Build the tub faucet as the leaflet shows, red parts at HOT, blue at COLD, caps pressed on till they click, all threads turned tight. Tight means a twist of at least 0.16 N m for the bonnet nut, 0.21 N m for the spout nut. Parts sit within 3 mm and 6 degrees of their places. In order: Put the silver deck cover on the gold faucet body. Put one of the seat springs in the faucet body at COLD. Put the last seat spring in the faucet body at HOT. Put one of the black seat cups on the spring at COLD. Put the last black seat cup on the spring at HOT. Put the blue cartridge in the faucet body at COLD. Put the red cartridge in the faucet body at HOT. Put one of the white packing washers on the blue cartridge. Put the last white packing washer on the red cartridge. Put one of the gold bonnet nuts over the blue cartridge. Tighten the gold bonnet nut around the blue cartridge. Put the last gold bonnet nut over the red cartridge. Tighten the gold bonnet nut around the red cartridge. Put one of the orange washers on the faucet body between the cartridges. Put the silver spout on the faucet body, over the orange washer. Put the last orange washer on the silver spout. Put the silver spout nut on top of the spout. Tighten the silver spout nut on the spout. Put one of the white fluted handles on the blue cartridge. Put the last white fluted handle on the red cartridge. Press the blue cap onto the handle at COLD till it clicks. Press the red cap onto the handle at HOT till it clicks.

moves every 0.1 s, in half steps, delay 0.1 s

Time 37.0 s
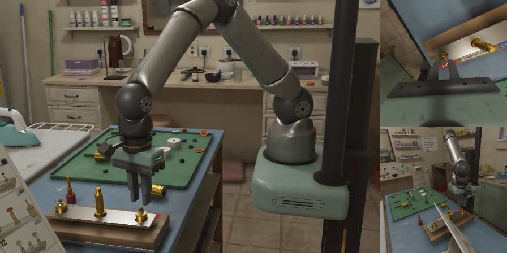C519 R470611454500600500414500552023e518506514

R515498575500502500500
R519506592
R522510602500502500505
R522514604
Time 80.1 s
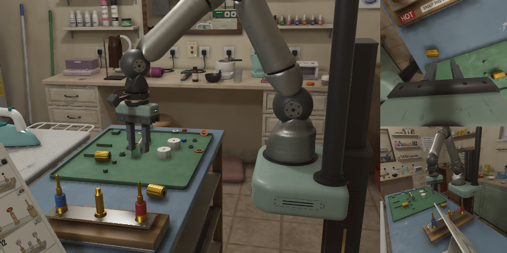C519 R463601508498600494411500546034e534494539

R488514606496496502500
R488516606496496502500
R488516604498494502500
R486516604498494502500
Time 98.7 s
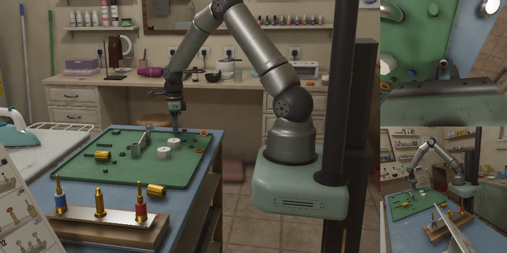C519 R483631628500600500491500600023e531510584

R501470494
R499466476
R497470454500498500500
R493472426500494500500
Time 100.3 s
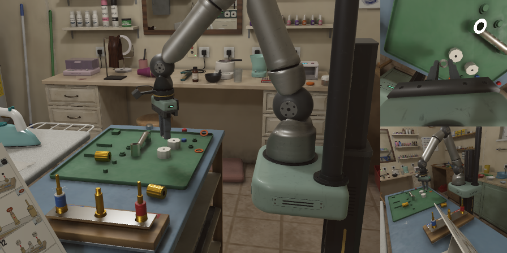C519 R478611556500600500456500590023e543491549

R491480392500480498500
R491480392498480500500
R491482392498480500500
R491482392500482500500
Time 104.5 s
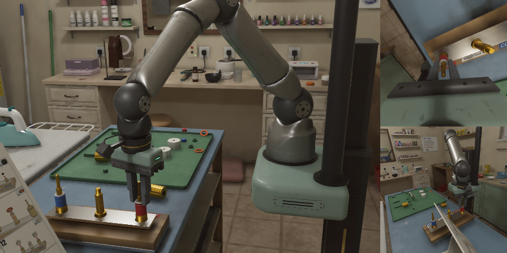C519 R470611452500600500415500552023e519506513

hold
R500500500500500500510
hold
hold
hold
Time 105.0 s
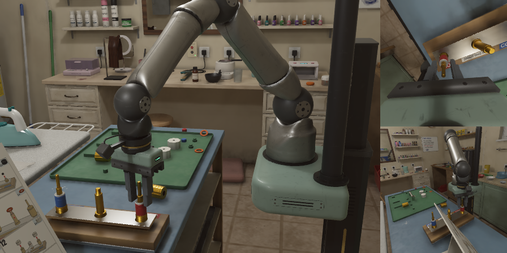C519 R470611452500600500415500552033e519506513

R500490500
R500474500
R500452500
R500432500
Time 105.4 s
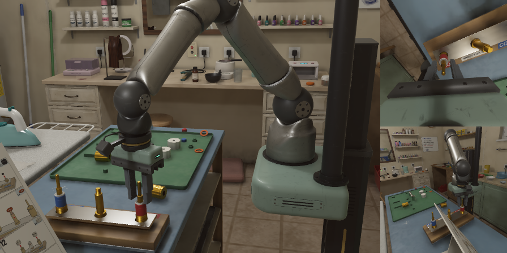C519 R470609452500600500415500552033e520505513

R499430506
R494442515
R486462536498506500500
R477484563496512502500
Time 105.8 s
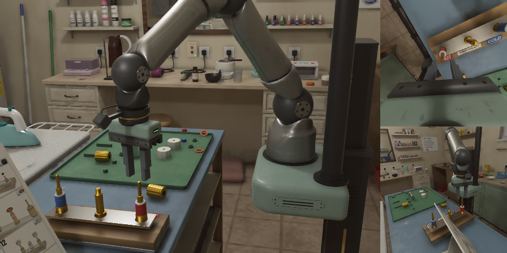C519 R469595454500600500415500552033e525501516

R469502582495520505515
R466514591493528505500
R465522593493534507500
R465526595493536507500
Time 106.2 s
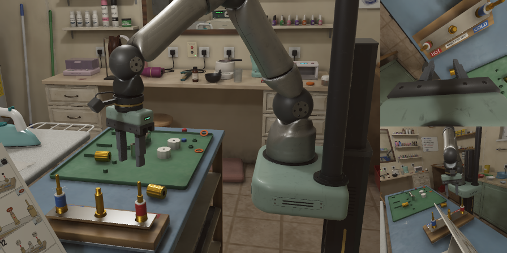C519 R463594470497600496423500564048e529497525

R465528595493534509500
R465526593493534509500
R465524593495536509500
R463526595495536511500
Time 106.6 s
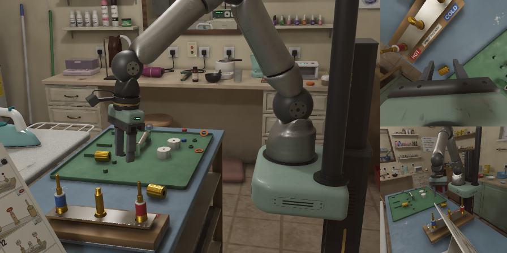C519 R455600491489599492443500582048e531495532

R465526595495534511500
R465526595495534511500
R463526595497536510500
R465526597499536510500
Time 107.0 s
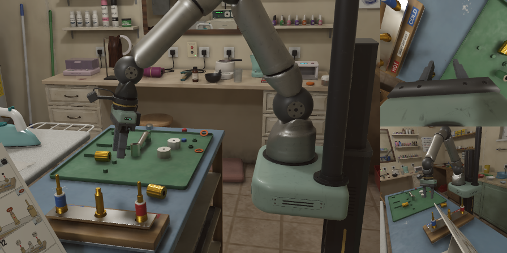C519 R447606512480598493467500594048e530496537

R465526597499534512500
R465526597499534512500
R465526597499534512500
R463526597501534512500
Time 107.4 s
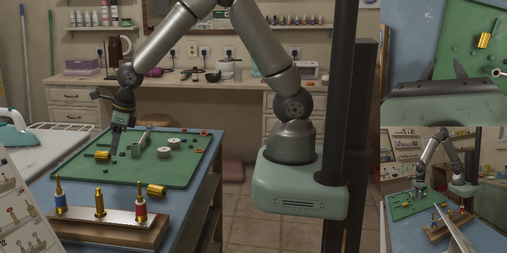C519 R440611533470596498494500600048e526498541

R467524593501530510500
R470522584501524508500
R476518571500516504500
R484514550
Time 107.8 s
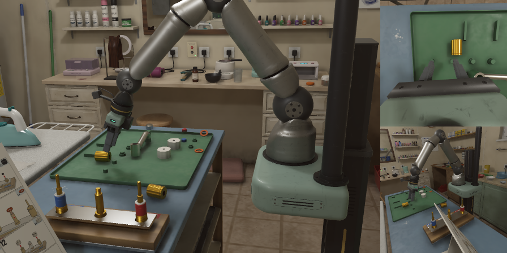C519 R432617553464593506516500599048e520502545

R488508532500502502500
R492506519
R497504508
R498500504
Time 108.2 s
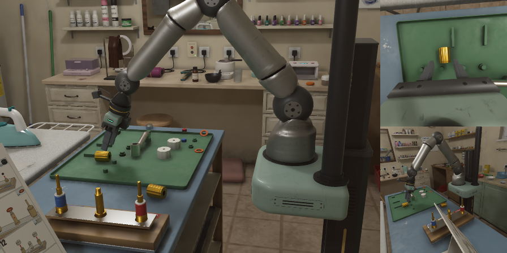C519 R429619562463593507520500598048e518504549

hold
hold
hold
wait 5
R494512501502500502500
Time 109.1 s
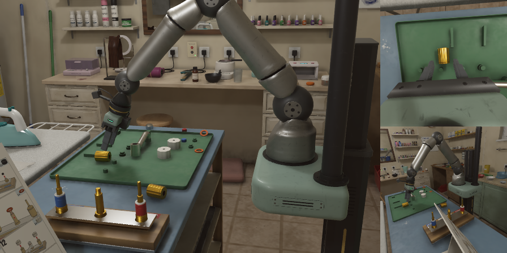C519 R429619562463593507519500598048e518505549

R486524504502500504500
R482534504501500506500
R482536504501502508500
R486530504
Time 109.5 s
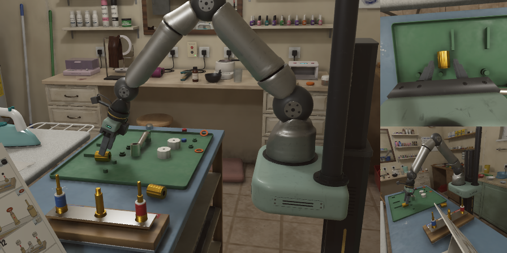C519 R426625563460591508520500598048e514507549

R490524501
R494516503
R496512500
R496506500
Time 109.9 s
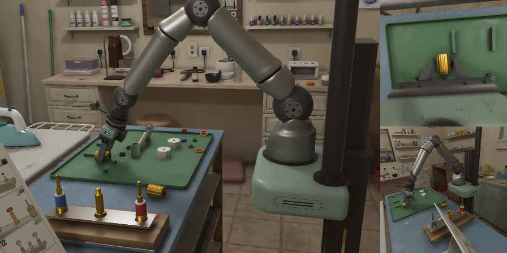C519 R424630563459591509520500598048e510511549

R498504500
hold
hold
R500500500500500500478
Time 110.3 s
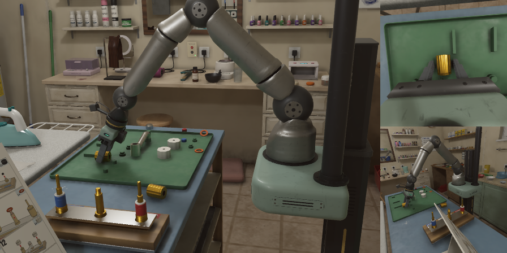C519 R424630563459591509520500598048e509511549

hold
hold
hold
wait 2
R500484500
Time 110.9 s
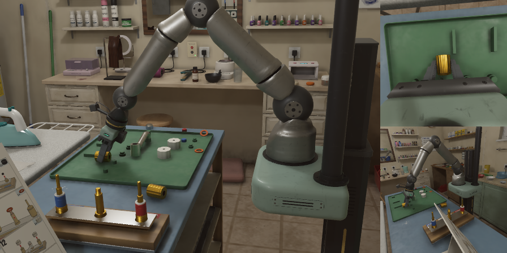C519 R424630563459591509520500598035e509511549

R500470498
R500462482500502498500
R498464462499504492500
R497466444496510484500e504492469
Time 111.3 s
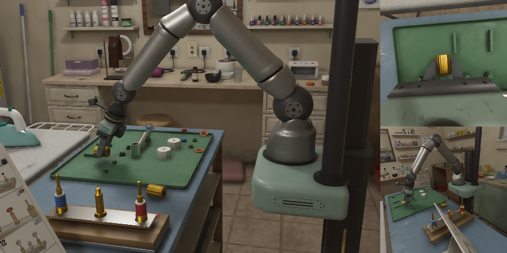C519 R424624561460591509521500598035e512509547

R500470436493514477500
R503476437493516473500
R503480439491518471500
R501480441488520469500
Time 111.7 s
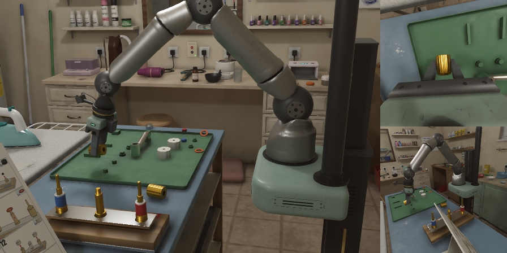C519 R424618547478597508532500595035e511509541

R501482441486518469500
R501482441487518471500
R503480439487518471500
R503480437485518472500
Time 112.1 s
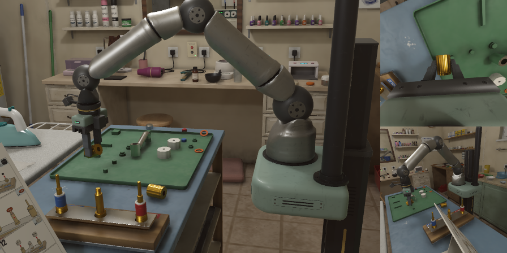C519 R424614534501600500545500589035e506514537

R501480439483518474500
R501478439483518474500
R501478439483518474500
R501480437481520474500
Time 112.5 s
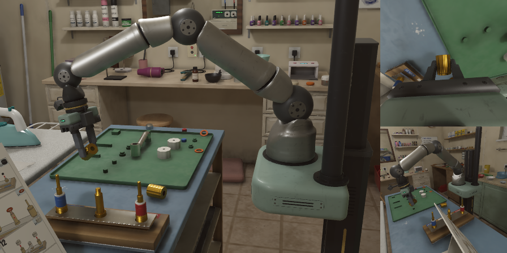C519 R425609521521597486557500582035e499522535

R499478438479520476500
R499478438479518476500
R499478438477518477500
R499476438477518477500
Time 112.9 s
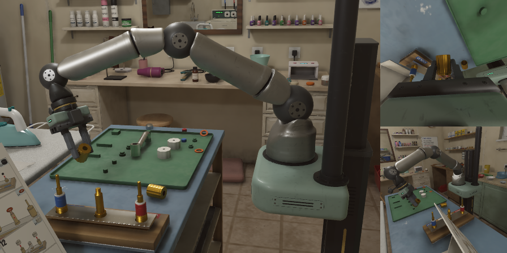C519 R425604507535588468568500573035e493531535

R499474438477518479500
R496476436476520481500
R496476436474520481500
R495474438474520481500
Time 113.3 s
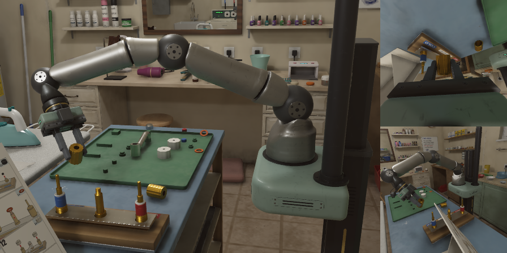C519 R424599493542574448578500562035e489539535

R495474438474518481500
R495474436472518483500
R493474436472520485500
R492474434476518487500
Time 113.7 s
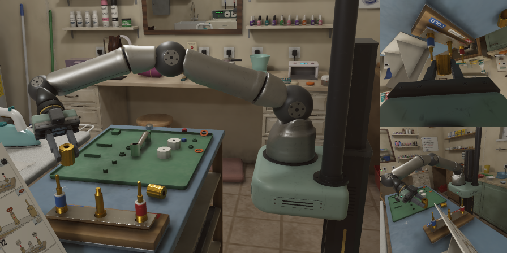C519 R423593479542556429586500551035e486544535

R492478432479514488500
R495484440485508494500
R497492458494504497500
R497500474498502498500
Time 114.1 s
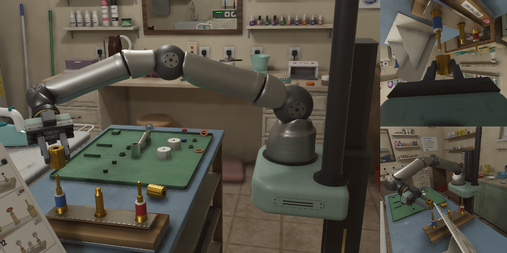C519 R422589465539543419590500543035e485546533

R498506486
hold
hold
R500498500
hold
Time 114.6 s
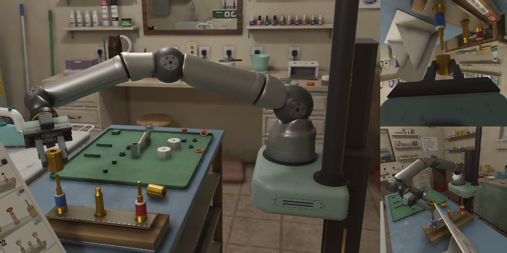C519 R421590463539542418590500543035e485547532

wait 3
R500500500
hold
hold
R500514500
R500532500
R500546500
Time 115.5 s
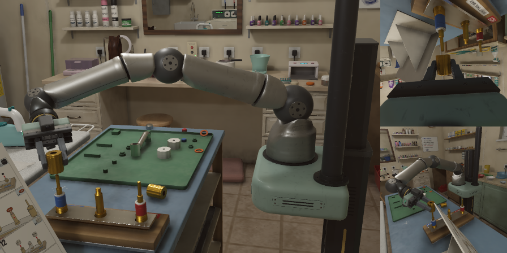C519 R421592462539543418590500543035e485548532

R500550502
R500544502
R500532500
R500520500
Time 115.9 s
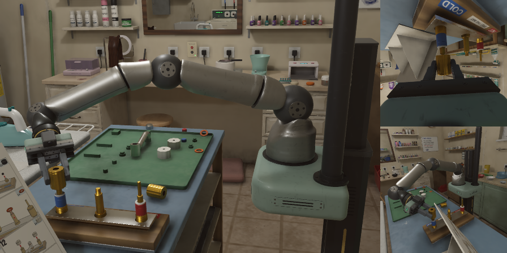C519 R421602463539542418590500543035e483552532

R500512500
R500506500
hold
hold
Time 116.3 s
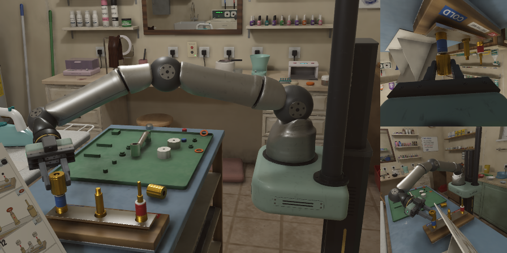C519 R421605463539543418590500543035e483554532

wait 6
R500502500
R500504500
R500510500
R500514500
R500514502
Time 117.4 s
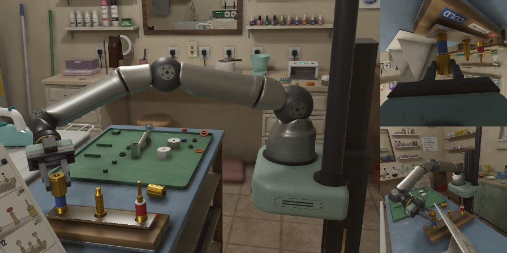C519 R421606463539543418590500543035e483554532

R500514502
R500512502
R500510502
R500506500
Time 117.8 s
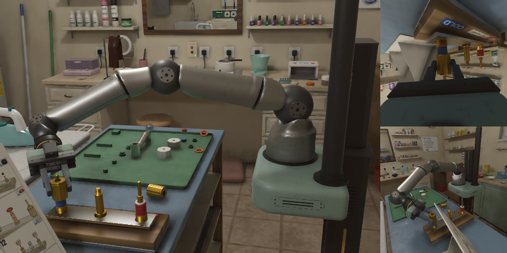C519 R421609463539542418590500543035e482556532

R500504498
R502504496
R502506496
R502504498
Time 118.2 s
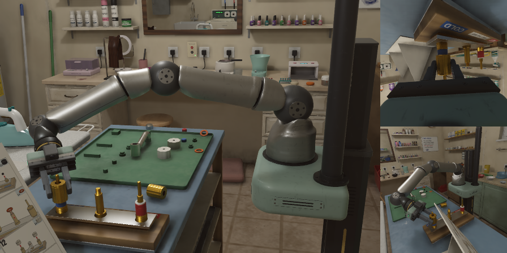C519 R422610462539543418590500543035e482557532

R500504500
R498504502
R498506502
R500508502
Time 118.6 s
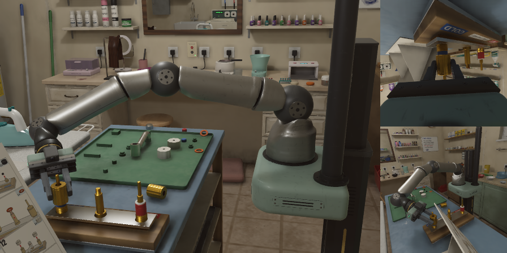C519 R422611462539543418590500543035e482557531

R500508502
R500510500
R500508500
R500506500
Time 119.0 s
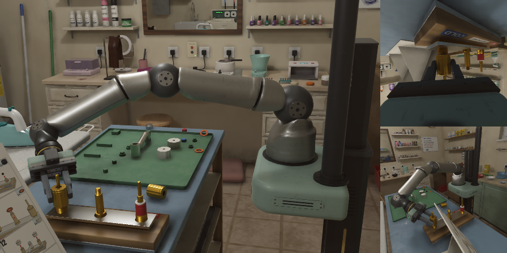C519 R422613463539542418590500543035e482559532

R500504500
R500502500
hold
hold
R500500500500500500515
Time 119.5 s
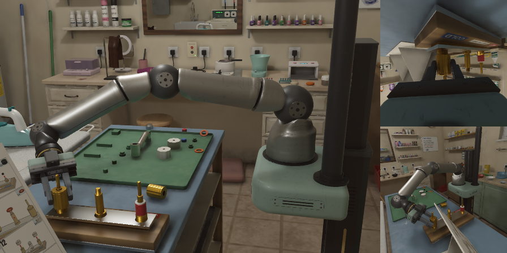C519 R421614463539542418590500543035e482559532

hold
hold
hold
R500502500502500502500
R500502500506500503500
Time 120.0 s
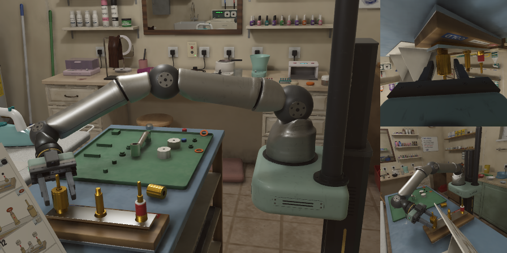C519 R422614463539542418590500543050e482559532

R500500500515500506500
R500500502521500510500
R500502500528500513500
R500504500532500514500
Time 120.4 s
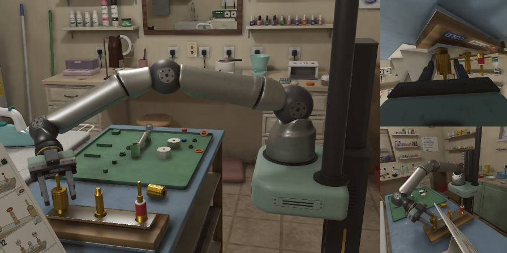C519 R421614463536552423591500542050e483554530

R500502500532500514500
R498502502532500514500
R498502502532500516500
R500500502532500516500
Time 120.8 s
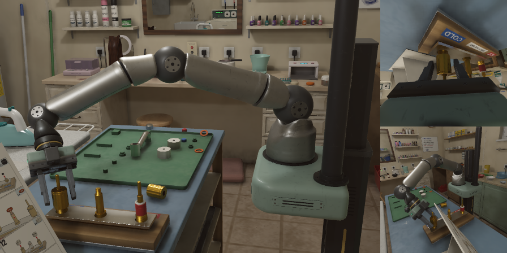C519 R421615463530572438591500542050e487545523

R500502502534500514500
R498502502534500514500
R498502502532500514500
R500500504532500514500
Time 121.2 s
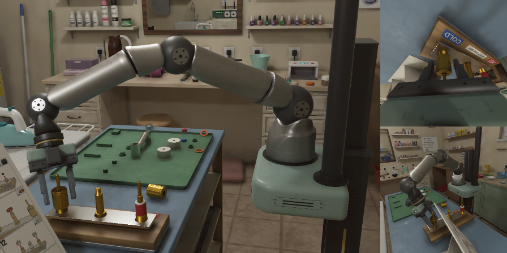C519 R421616463520588458591500542050e492538515

R498500502532500516500
R500502502534500516500
R498500502532500514500
R498500500526500513500
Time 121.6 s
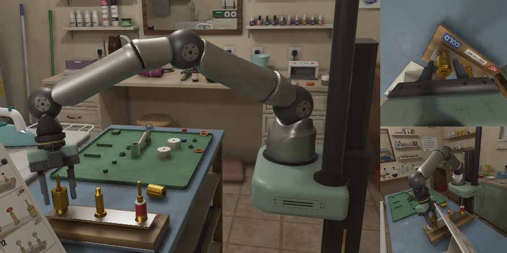C519 R421616464509598480591500542050e497533505

R498500500521500510500
R500500502517500506500
R500500502511500505500
R500500500506500503500
